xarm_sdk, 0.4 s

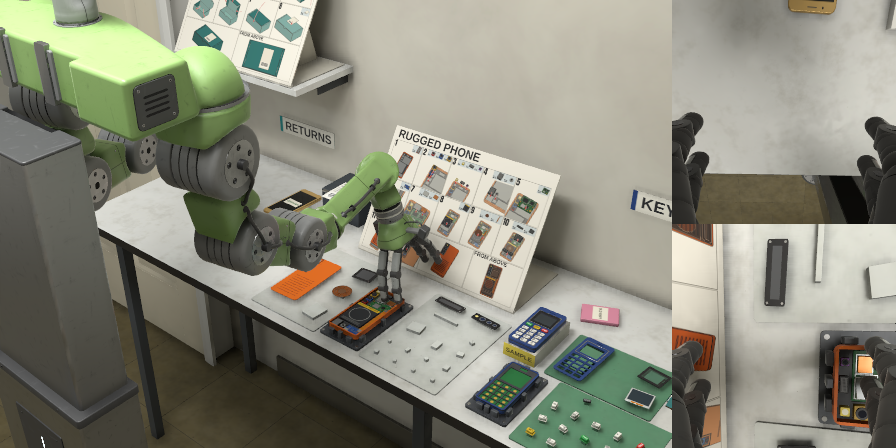R 613 -166 47, 14 -26 -96, -99 -4 -14, 126, tips 18 -74 146, 18 74 147, -18 75 146, -18 -74 147. L 532 357 164, 0 0 -100, 0 -100 0, 126, tips 18 74 147, 18 -74 147, -18 -74 147, -18 74 147. Base. Camera -617 -1088 1077, 63 59 -50, 66 -75 -3
right.set_servo_cartesian([612.6, -165.8, 47.2, -171.9, -15.1, -89.8])
right.set_gripper_position(850)
right.move_thumb(18.4, -74.2, 146.3)
right.move_index(18.4, 74.0, 146.6)
right.move_middle(-18.4, 75.1, 146.4)
right.move_ring(-18.4, -74.3, 147.0)
left.set_servo_cartesian([531.9, 357.0, 163.8, 180.0, 0.1, 0.0])
left.set_gripper_position(850)
left.move_thumb(18.4, 74.0, 146.6)
left.move_index(18.4, -74.1, 146.5)
left.move_middle(-18.4, -74.1, 146.5)
left.move_ring(-18.4, 74.1, 146.5)
base.move(0.0, 0.0, 0.0)

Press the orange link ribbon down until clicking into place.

right.set_servo_cartesian([610.6, -165.5, 41.8, -171.8, -15.0, -89.8])
right.move_thumb(18.4, -74.1, 147.0)
right.move_index(18.4, 73.8, 147.1)
right.move_middle(-18.4, 73.0, 147.0)
right.move_ring(-18.4, -74.2, 147.1)
left.set_servo_cartesian([531.5, 356.9, 164.2, 180.0, 0.1, 0.0])
base.move(0.1, 0.0, 0.0)
